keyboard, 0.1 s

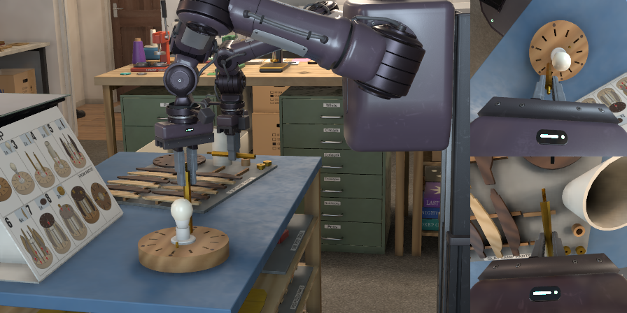R -21 519 2140, 0 100 0, 43 0 90, 14. L -114 421 1542, 0 100 1, -87 0 -49, 13. Base. Camera 574, -1 24 97, 100 4 0

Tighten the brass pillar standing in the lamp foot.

R> x14 L> e12 x4
